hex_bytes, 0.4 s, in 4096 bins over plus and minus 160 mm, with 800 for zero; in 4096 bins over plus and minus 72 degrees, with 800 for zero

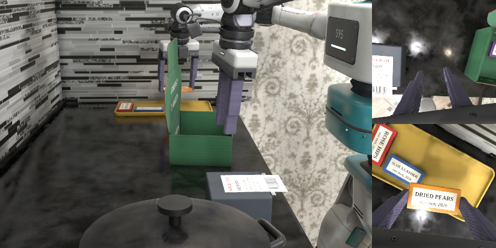R -33 323 1544, -7 98 17, 93 0 36, 103. L 85 269 910, -8 99 10, -27 -11 96, 40. Base. Camera 1291, 0 28 96, 100 0 0

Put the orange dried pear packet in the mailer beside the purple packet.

24D8F05F788A804529349800800800800800800AF3800800800
